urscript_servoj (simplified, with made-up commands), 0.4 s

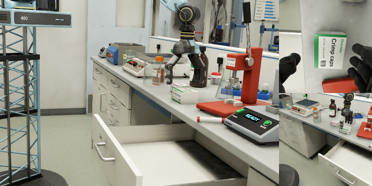R joints -22 68 -5 59 6 53 -43, 883 287 1033, 0 0 -100, 52 85 0, 109, tips 0 -67 176, 30 65 178, 0 65 178, -30 65 179. Torso joints 767. Camera 1707 -970 1269, -64 74 -20, 75 66 5
servoj([-0.3779, 1.1872, -0.0888, 1.0360, 0.1035, 0.9252, -0.7434])
rq_move(73)
set_thumb([0.000, -0.067, 0.176])
set_index([0.030, 0.065, 0.178])
set_middle([0.000, 0.065, 0.178])
set_ring([-0.030, 0.065, 0.179])
set_torso([0.767])

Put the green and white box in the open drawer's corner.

servoj([-0.3843, 1.1999, -0.0873, 1.0070, 0.1038, 0.9375, -0.7350])
rq_move(71)
set_thumb([0.000, -0.068, 0.176])
set_ring([-0.030, 0.066, 0.178])
